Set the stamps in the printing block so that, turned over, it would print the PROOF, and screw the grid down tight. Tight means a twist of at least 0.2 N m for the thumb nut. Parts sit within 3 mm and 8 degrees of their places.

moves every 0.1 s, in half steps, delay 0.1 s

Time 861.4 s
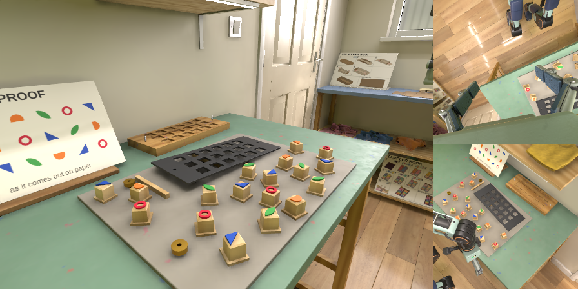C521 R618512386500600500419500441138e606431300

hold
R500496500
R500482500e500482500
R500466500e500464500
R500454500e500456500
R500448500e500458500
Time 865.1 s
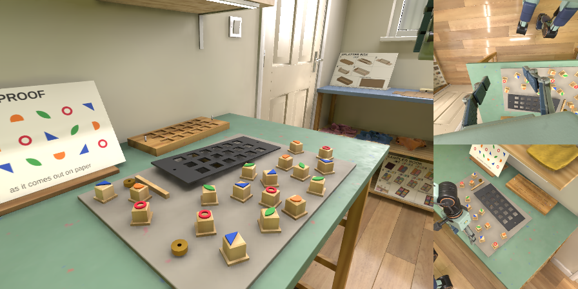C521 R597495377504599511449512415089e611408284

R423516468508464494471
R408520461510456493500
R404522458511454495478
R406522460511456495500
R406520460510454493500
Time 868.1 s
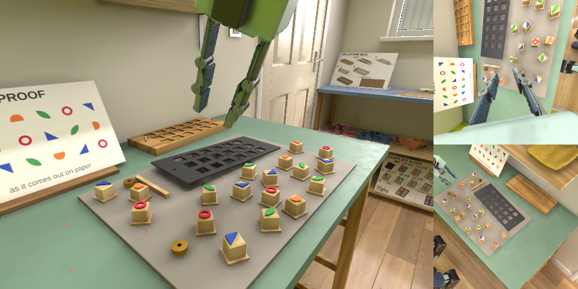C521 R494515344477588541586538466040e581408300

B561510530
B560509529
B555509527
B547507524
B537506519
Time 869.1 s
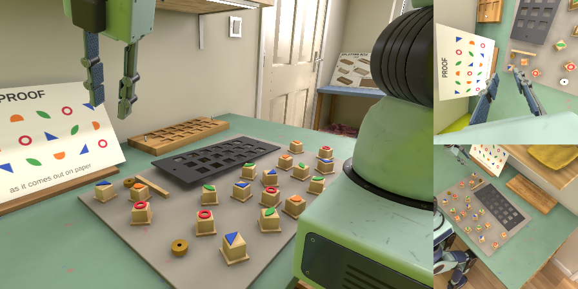C521 R455515356472588537590538478040e550408322

hold
hold
hold
R500504500499500498500
R503514501499498496500
R506528501501494490500
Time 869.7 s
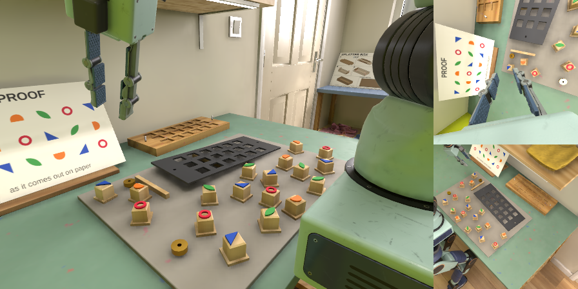C521 R456516356473589537591536479040e549408322

R507542500499492484500
R509552499495490482500e457508515
R512560497494488480500e456510525
R518566495491486480500e454512531
R518570488485484478500e454514539
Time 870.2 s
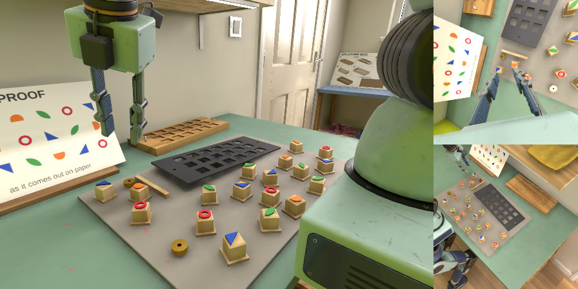C521 R459531355485594531597519488040e538410327

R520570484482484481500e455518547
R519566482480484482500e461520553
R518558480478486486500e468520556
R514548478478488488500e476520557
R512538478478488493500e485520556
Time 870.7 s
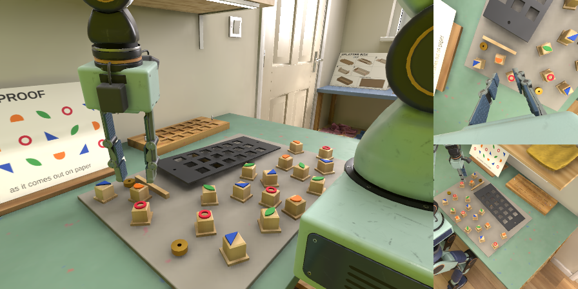C521 R464548350498599511600503500040e527416341

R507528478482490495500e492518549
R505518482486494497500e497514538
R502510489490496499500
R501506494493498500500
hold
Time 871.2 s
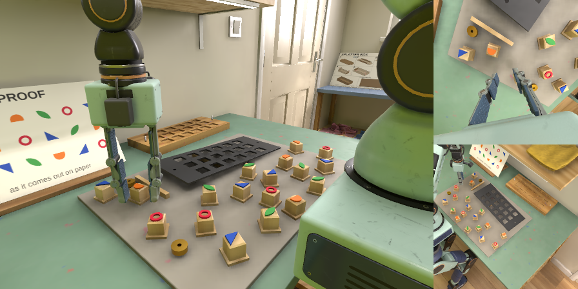C521 R465552346500600500600501505040e526419350

hold
hold
R505498497500498500500
R510500491
R521500481503498501500
R530500470
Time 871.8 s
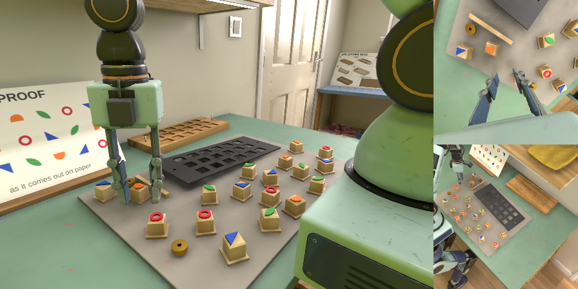C521 R466552345499600499600501506040e528418349

R534500468500498500500
R530502473
R521502481
R509500489
R502500496
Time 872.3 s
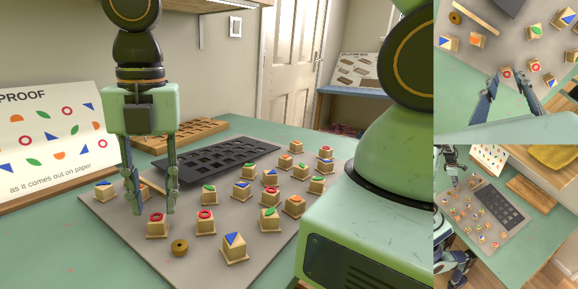C521 R474552338499600500600501508040e531415344

hold
hold
hold
Re501502512
Re502506528
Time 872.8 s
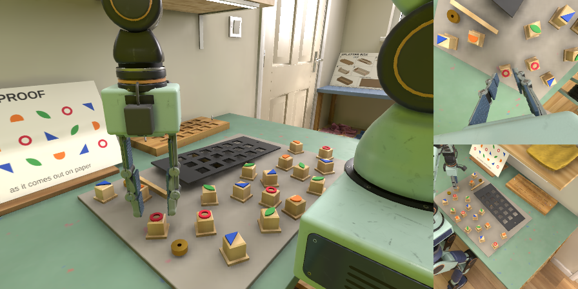C521 R474552337499600500600501508040e531416345

Re505512540
Re505516547
Re506518552
R502502499e505522554
Re505526557
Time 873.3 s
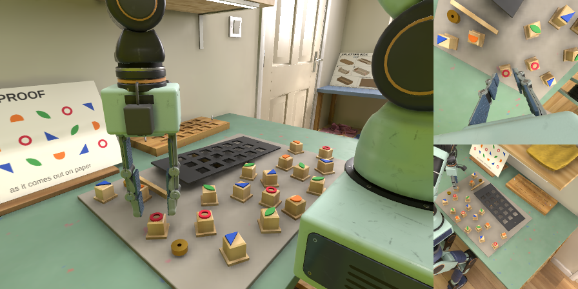C521 R474553337499600500600501508040e532420358

Re505530562
Re506538566
Re504544567
Re503550568
R500502500499500498500e501556569
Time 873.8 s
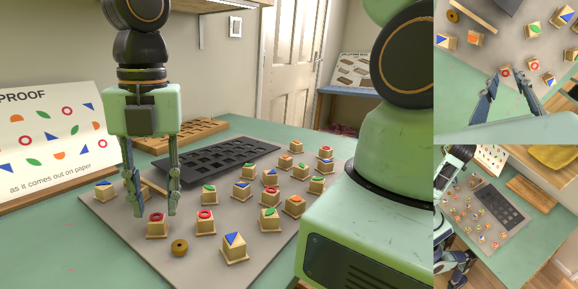C521 R474552338499600500600501507040e534430376

Re501566569
Re500572568
R501500497e496580565
Re494588562
Re492592556
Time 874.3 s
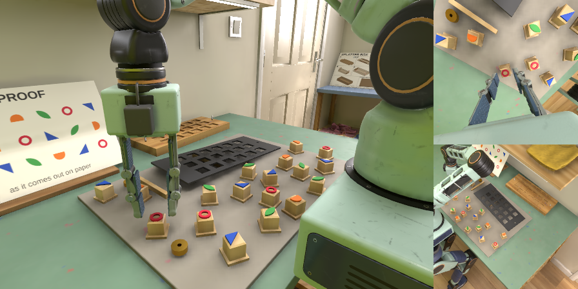C521 R474552337500600500600500507040e534451394

Re492596549
Re487604542
R499502498e487602535
Re485608527
Re480610516
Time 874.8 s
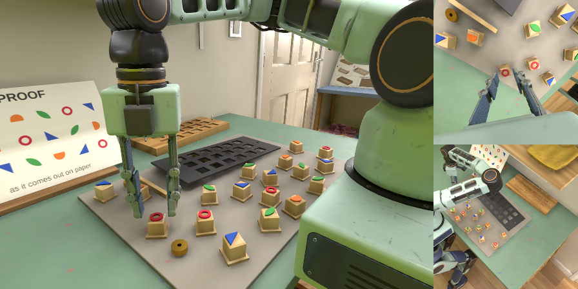C521 R474552338499600499600501507040e531479405

Re480610509
Re480586499
hold
hold
R499502503500502500500
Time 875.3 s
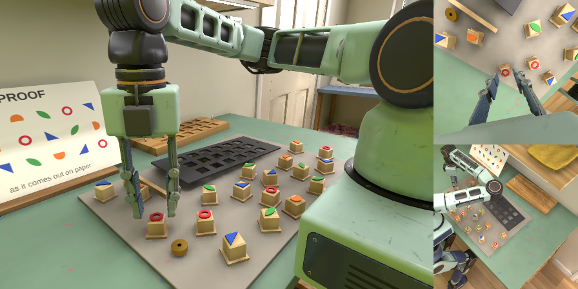C521 R474552338500600500600500507040e528496406

R498506504500504500500e506480501
R499516503e509472503
R501524502e506488501
R501530502
R500530500
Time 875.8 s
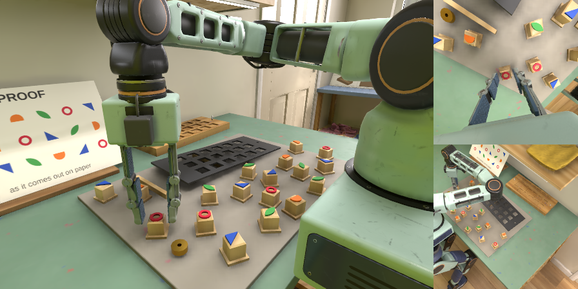C521 R473558338500600500600500505040e530494406

R500518500
R500506500
hold
hold
R499500498500500500473
hold
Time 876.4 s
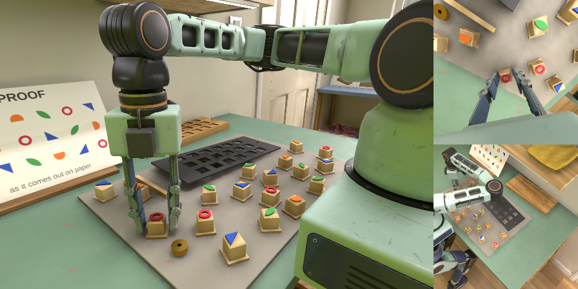C521 R473560338500600500600500505040e530495406

R500500500
hold
hold
hold
R500492500
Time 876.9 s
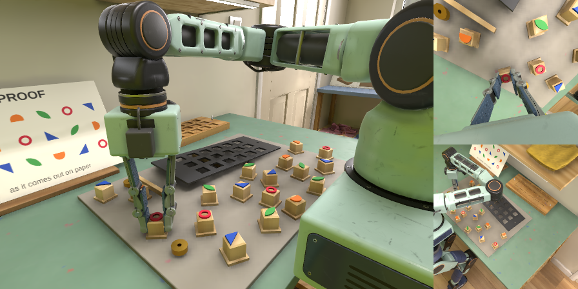C521 R473560338500600500600500505024e530495406

R500476500
R501462509
R503456527500502500500e524484508
R506466552500508500500e546492515
R508482579500516500500e566502519
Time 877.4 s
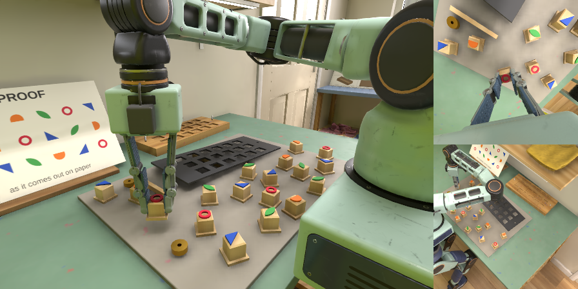C521 R474551344499600500600501503024e535491408

R508490598499520498500e578506520
R507498604500522500500e578506515
R503500604503524501500e567502510
R501500605502524499500e558502507
R498500608502524499500e546500503
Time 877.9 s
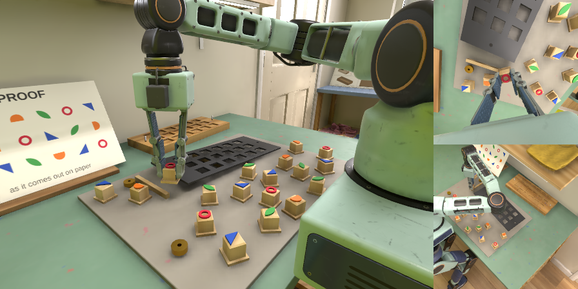C521 R476550372499600499598500482024e554492411

R493502608503524501500e534500501
R489500609503524501500e524500500
R487498605503524501500e510500501
R482500606503524501500e503502501
R477502605503524501500e490496499
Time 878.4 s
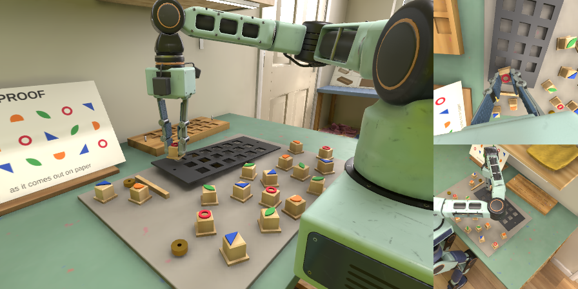C521 R473550402499600499592500460024e560493412

R473500603503524501500e480496499
R468498603503524501500e470496498
R466500603503522501500e462496497
R463504599503522501500e453498495
R464508587504518502500
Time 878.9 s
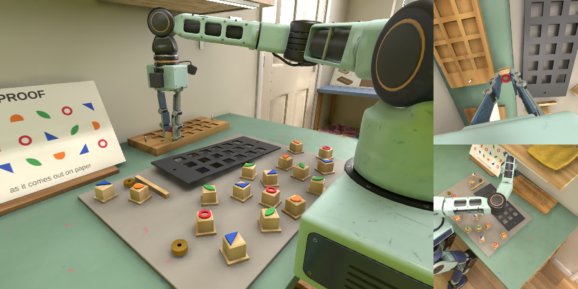C521 R465550429500600498581499441024e550492411

R470512573504512502500
R479512551504506502500
R486510526
R492506510503500501500
hold
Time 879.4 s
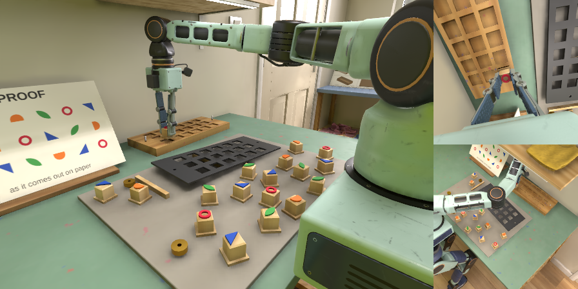C521 R460553442499600499577501436024e543492410

R497500499
hold
hold
R498506501
R498512501
R498514501
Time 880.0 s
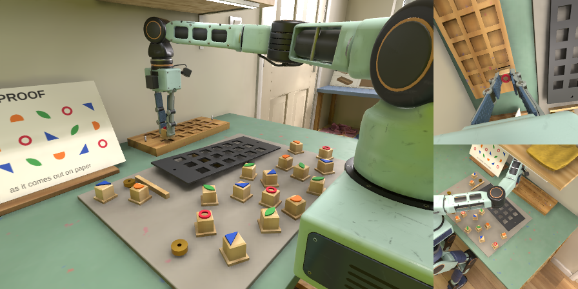C521 R460554442499600500577501436024e542493410

R498514501
R500512500e503514501
R500510500
R500508500
hold
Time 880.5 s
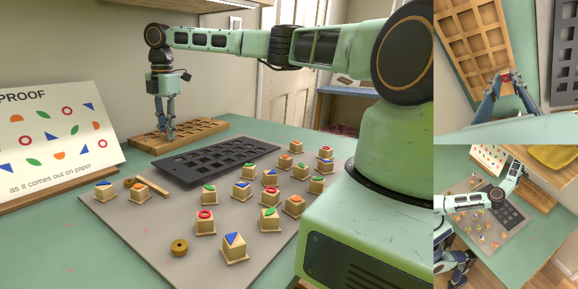C521 R460557442499600499577501436024e542495410

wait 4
R502502499
hold
hold
hold
R500502500500500500510
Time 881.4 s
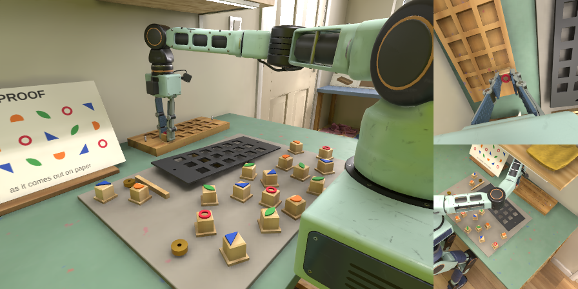C521 R460557442499600500577501436024e542495410

R500502500500500500508
hold
hold
R500490500
R500476500
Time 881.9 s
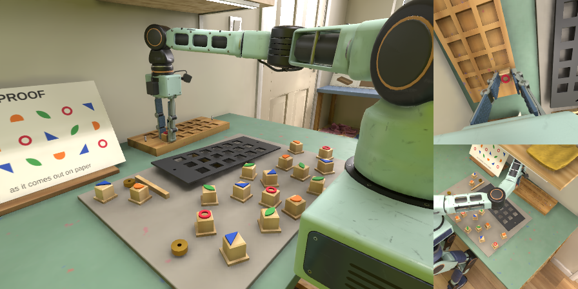C521 R460557442499600500577501436032e543495410

R500464500
R500460500
R502466496
R505480487500498500500e510494501
R514492467500494500508e525504505
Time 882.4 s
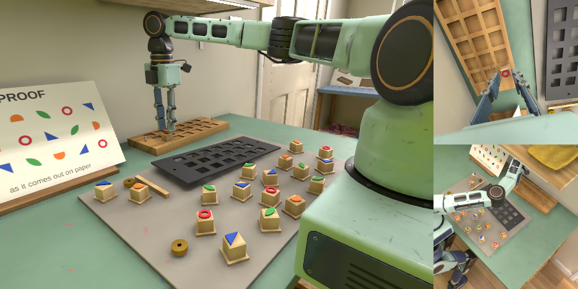C521 R460549441499600500577501436033e543490410

R526498442500486500500e546504508
R535498423500478500500e556504508
R539500411497472499500e552508506
R541502407497470499500e551508504
R543500406499470498500
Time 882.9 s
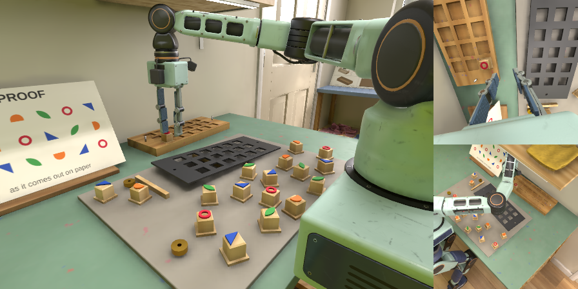C521 R468548422498600500587502452041e558492411

R542498404499468498500e542476498
R542502404496468498500e538470496
R542502404496470498500e529486497
R542500404497470499500e528498498
R542500404497470499500e521502498
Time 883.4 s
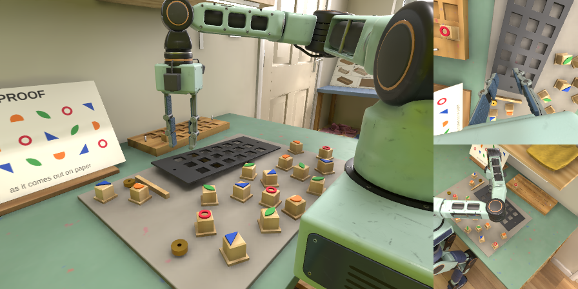C521 R480548396499600501598502479041e568487411

R542500404497470499500e513504498
R540502406496470498500e504504499
R540504406499470498500e501504502
R537510415499476498500e494504502
R531516428497484499500e490504499
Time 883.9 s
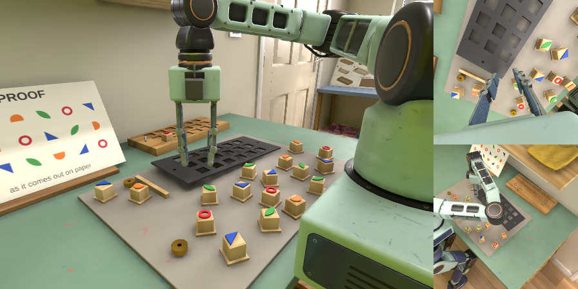C521 R491549371498600501600502506041e570488411

R521518449496492498500e495508503
R513516472
R504510488
hold
hold
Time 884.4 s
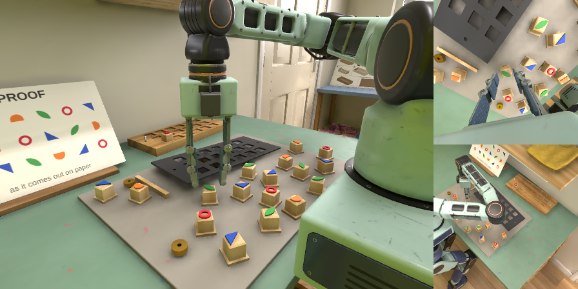C521 R495552361499600500599501511041e568489411

hold
R500516500
R502530499500502500500
R502534499
R500528500
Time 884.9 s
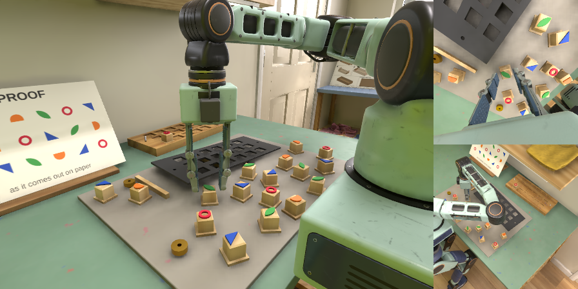C521 R495557361499600499599501511041e568491411

R500518500
R500508500e497510499
hold
hold
hold
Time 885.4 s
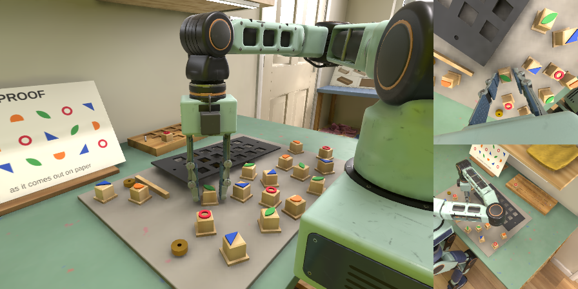C521 R495560361499600500599501511041e568493411

R500500500501500502473
hold
hold
hold
hold
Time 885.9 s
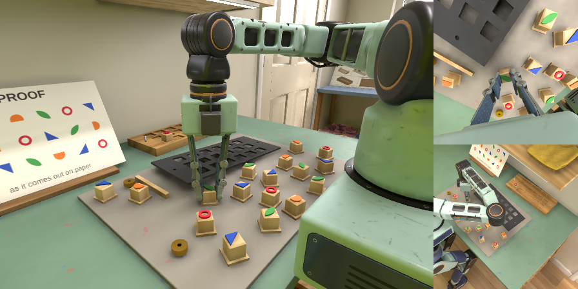C521 R495560361499600500599501510025e568493411

hold
R500490500
R500474500
R499464510499502498500
R496458527499504498500e513484498
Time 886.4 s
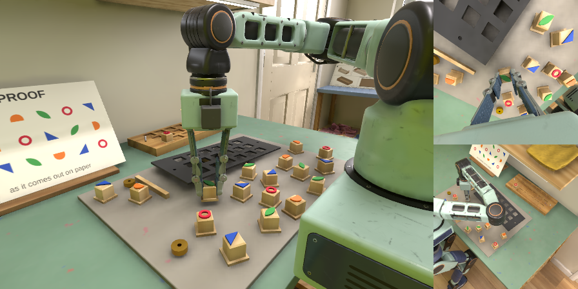C521 R495555362499600500599501510024e569490411

R492464553500508500500e527490497
R489480580500516500500e534500497
R487492598500522500500e533502495
R488498607502524499500e527506497
R486500608503524501500
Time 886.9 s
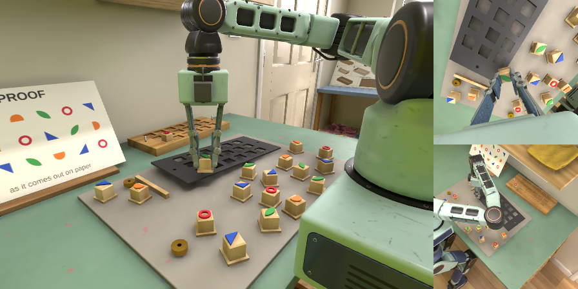C521 R492550384500600499600500494024e577490410

R486500608503524501500
R486500608503526501500e504502499
R484500609503526501500e498504501
R486502611503526501500e489502502
R486500611503526501500e481498503
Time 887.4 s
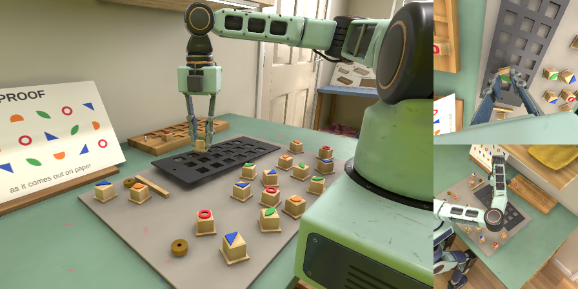C521 R489550413499600498596500471024e577490410

R484500609503526501500e478494503
R484500609503526501500e469496504
R484500609504524499500e462500504
R486500608504524499500e455500504
R483502608504526502500e447498504
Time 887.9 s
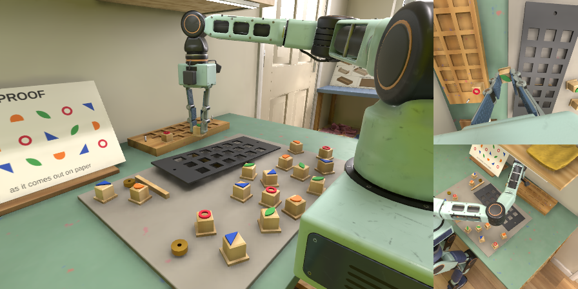C521 R485550443499600498586500449024e566490411

R483504608504524502500e441498501
R486508597504520499500e438504498
R487512581504514499500
R490512557
R495510532
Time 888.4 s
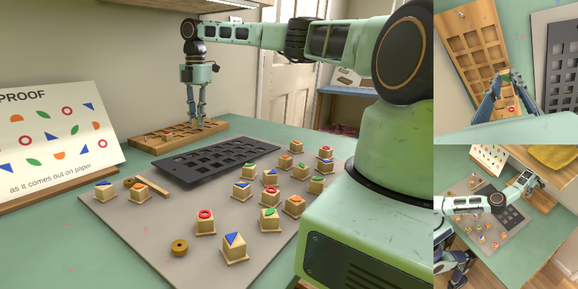C521 R482552466499600498577500436024e550491411

R497506514
hold
hold
R497500499
hold
R499504498
